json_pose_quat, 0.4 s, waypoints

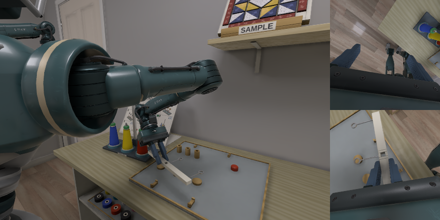R 295 -312 911, -47 -47 -75, -71 70 0, 20. L 494 308 1231, 0 0 -100, 0 -100 0, 110. Base. Camera -224 -430 1217, 96 20 -22, 20 -98 -1
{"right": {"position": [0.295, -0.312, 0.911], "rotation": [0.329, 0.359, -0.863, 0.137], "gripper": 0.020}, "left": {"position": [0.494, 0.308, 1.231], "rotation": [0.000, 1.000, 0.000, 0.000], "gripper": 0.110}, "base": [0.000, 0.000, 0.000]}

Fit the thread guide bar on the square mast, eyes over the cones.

{"right": {"position": [0.340, -0.284, 0.972], "rotation": [0.350, 0.159, -0.921, 0.059], "gripper": 0.000}}
